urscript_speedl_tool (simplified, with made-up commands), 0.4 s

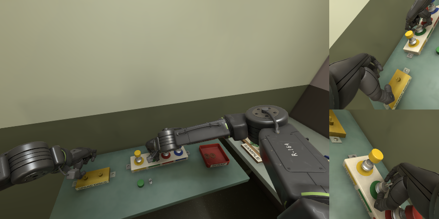R -56 521 380, 0 100 0, -62 0 79, 17, tips 14 18 90, 14 59 92, 5 36 56, -8 35 49, -18 34 45. L -272 438 269, 0 100 0, -14 0 -99, 24, tips 13 -14 91, 14 -65 92, 5 -37 62, -8 -34 55, -18 -32 50. Base. Camera 1324, 0 56 83, 100 0 0

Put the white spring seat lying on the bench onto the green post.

right: speedl(in_tool([-0.001, -0.001, -0.017, 0.00, 0.00, 0.00]), a=5)
right: rq_move(197)
right: set_thumb([0.002, 0.005, -0.001])
right: set_index([0.000, 0.000, 0.000])
right: set_middle([0.000, 0.002, 0.016])
right: set_ring([0.000, -0.001, 0.003])
right: set_little([0.000, 0.000, 0.003])
left: speedl(in_tool([0.000, 0.000, 0.000, 0.00, 0.00, 0.00]), a=5)
left: rq_move(178)
left: set_thumb([0.000, 0.000, 0.000])
left: set_index([0.000, 0.000, 0.000])
left: set_middle([0.000, 0.000, 0.000])
left: set_ring([0.000, 0.000, 0.000])
left: set_little([0.000, 0.000, 0.000])
set_base([0.000, 0.000, 0.000])
